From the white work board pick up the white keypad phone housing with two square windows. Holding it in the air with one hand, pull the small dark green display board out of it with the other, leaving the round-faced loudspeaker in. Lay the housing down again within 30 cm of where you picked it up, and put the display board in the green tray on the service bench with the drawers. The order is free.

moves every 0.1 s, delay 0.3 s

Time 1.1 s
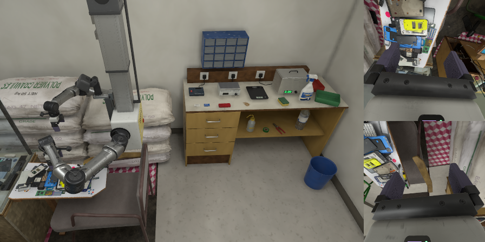C540 R275799587500600500493500600094e301765664 L305799500500600500507500400094e362766443

hold
R500498500 L500498500
R500492500e500492500 L500492500e500492500
R500485500e500484500 L500485500e500484500
R499479500e500479500 L499479500e500479500
R500475500e500478499 L500474500e500478500
R500474500e500477499 L500474500e500478500
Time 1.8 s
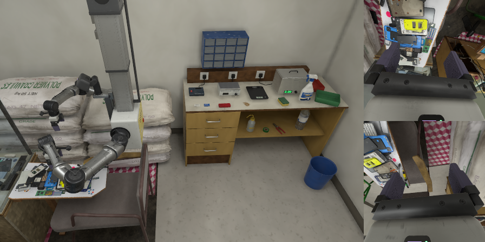C540 R276796587500600500493500600094e301762664 L305795500500600500507500400094e362762443

R500477500e500478499 L500478500e500478500
R500480500e500479500 L500480500e500479500
R500480500e500479500 L500480500e500480500
R500480500e500480500 L500480500e500480500
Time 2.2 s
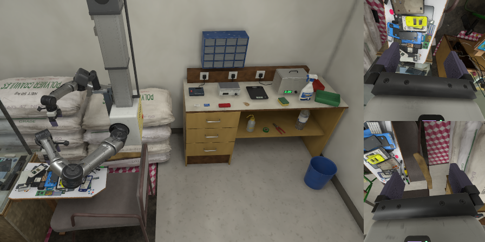C540 R275785587500600500493500600094e301752664 L305784500500600500507500400094e362752443

R500481500e500481500 L500481500e500480500
R500481500e500481500 L500481500e500481500
R500483500e500482500 L500483500e500482500
R500487500e499484501 L500488500e500484499
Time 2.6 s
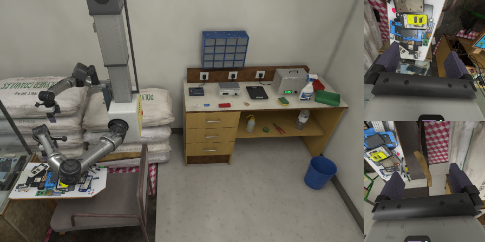C540 R275776587500600500493500600094e301743664 L305775500500600500507500400094e362743443

L500494500e500492499
L500499500e500497500
hold
hold
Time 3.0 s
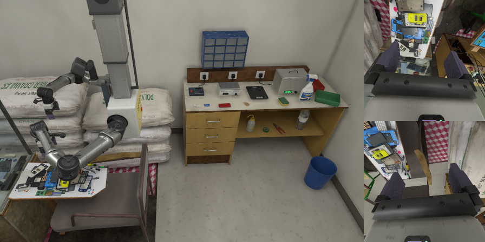C540 R275770587500600500493500600094e301736664 L305770500500600500507500400094e362737443

L500499500
L499500500500501500476
L493507502500506500500
L485515505500513500500
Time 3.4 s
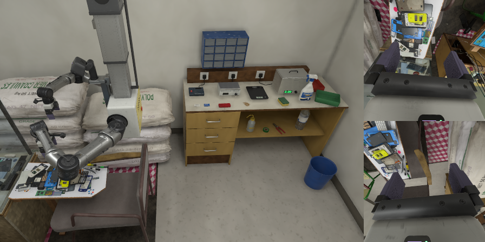C540 R275771587500600500493500600094e301737664 L305770500500600500507500400094e362737443

L477523508500519500500
L471528509500524500500
L469531510500527500500
L467532510500528500500
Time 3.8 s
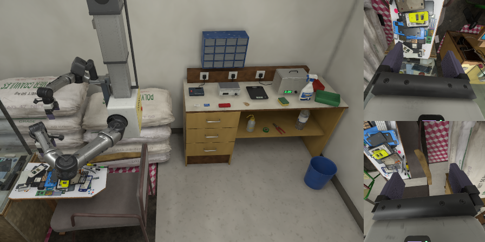C540 R275771587500600500493500600094e301737664 L299776502500600500489500401073e356739445

L466533510500528501500e474509517
L466534511500528501500
L467534511500529501500
L467534511500529500500
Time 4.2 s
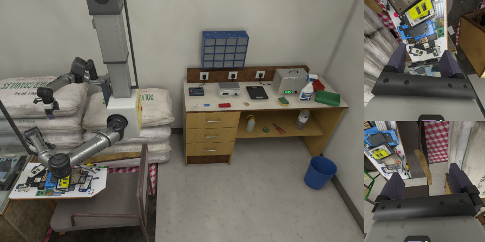C540 R275771587500600500493500600094e301737664 L284790506500600500449500414070e345743451

L466533510500529500500
L465533510500529501500
L466533511500529501500e476515526
L466534511500529501500e476514529
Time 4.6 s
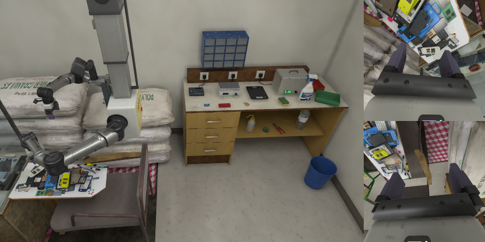C540 R275771587500600500493500600094e301737664 L270805511501600500417501444070e333750461

L466534511500528501500
L466534510500528500500
L466532511500529500500
L466533511500529501500
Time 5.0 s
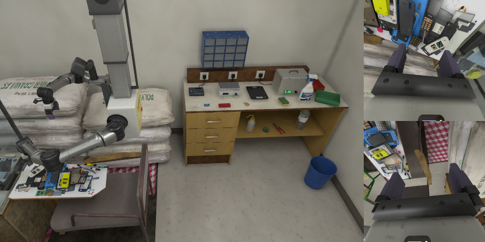C540 R275771587500600500493500600094e301737664 L255820515500600500401500484070e322758473

L467532510500527501500
L470529509500525501500
L476523508500520501500
L482517506500515501500
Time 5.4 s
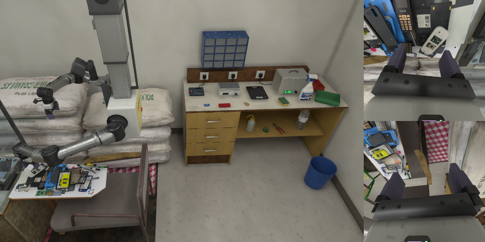C540 R275771587500600500493500600094e301737664 L240835520501600500404501527070e313768491

L490509502500508501500
hold
hold
hold
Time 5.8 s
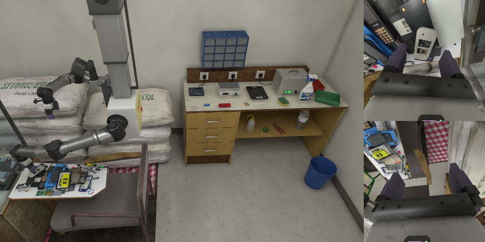C540 R275771587500600500493500600094e301737664 L232843522500600500413500549070e310775507

L503508505498500501496
L505516510497501503500e502503498
L507520511497501503500
L506519509496500503500
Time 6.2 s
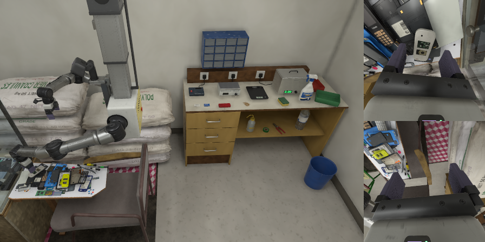C540 R275771587500600500493500600094e301737664 L232844523499600499413500549070e310776507

L504518506
L501515503499500501500
L500514501
L499511500
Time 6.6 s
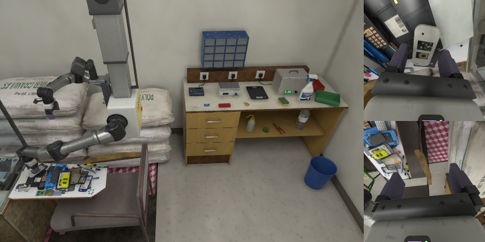C540 R276771587500600500493500600094e301737664 L235852526495600494413499549066e311779508

L500507499
hold
hold
hold
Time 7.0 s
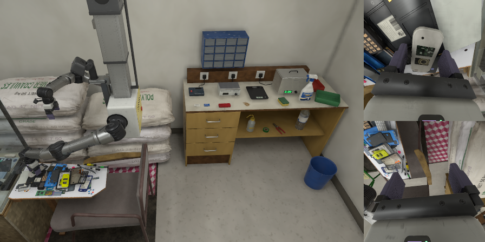C540 R275771587500600500493500600094e301737664 L235857527495600494413499549066e311782511

L500500500500500500460
L500500500500500500460
L500500500500500500460
hold
L500500500500500500460
L500500500500500500460
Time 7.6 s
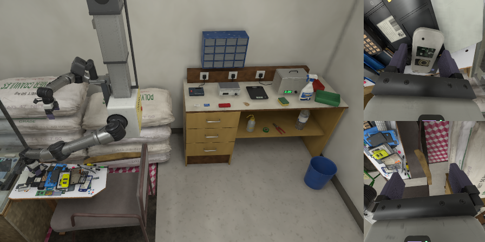C540 R275771587500600500493500600094e301737664 L235857527495600494413499549062e311782511

L500500500500500500490
L500500500500500500490
L500500500500500500490
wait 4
R500500500500500500474 L500488500
L500476500
L499468499
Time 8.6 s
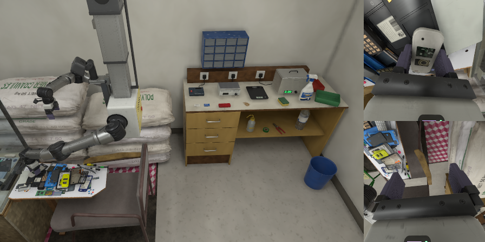C540 R275771587500600500493500600094e301737664 L235857527495600494413499549050e311782511

L499466500e498477485
L499469502501499501500
L497475506503498504500
L491488514506494509500
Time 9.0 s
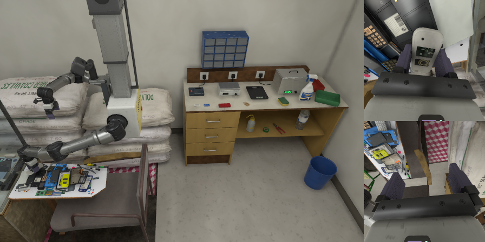C540 R275771587500600500493500600084e301737664 L235846527495600494413498549050e310774503

L486500523510491515500
L485507531514489517500
L485506535518488518500
L487503537521489518500e504511494
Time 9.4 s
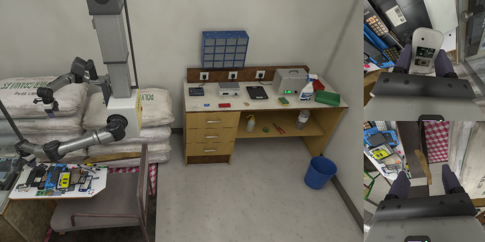C540 R275771587500600500493500600068e301737664 L232838531485599499411486543050e311771499

L490500538523490516500
L494496539524491514500
L497492539526492512500
L500488537527494510500
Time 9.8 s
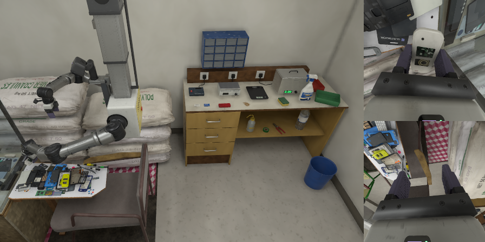C540 R275771587500600500493500600068e301737664 L225840546458588520413454519050e313776498

L503485536528495509500
L506482534528497508500
R501499500 L509479533528498506500
R504495497499501500500 L510476529529498505500
